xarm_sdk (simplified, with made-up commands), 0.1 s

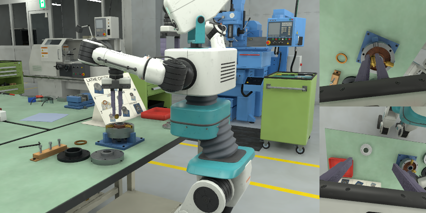R 325 -260 1172, 0 0 -100, 0 100 0, 128. L 450 33 935, 0 2 -100, -86 -51 -1, 17. Base. Camera -457 1191 1256, 49 -85 -20, -86 -50 0
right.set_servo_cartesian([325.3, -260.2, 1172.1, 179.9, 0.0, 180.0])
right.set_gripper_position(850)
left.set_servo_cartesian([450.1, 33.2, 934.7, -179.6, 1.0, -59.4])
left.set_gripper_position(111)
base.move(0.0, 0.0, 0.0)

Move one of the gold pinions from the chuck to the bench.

right.set_servo_cartesian([325.3, -259.6, 1172.2, 180.0, 0.0, 180.0])
left.set_servo_cartesian([441.0, 96.7, 934.7, -180.1, 3.5, -59.4])
left.set_gripper_position(0)
base.move(-0.1, 0.0, 0.0)
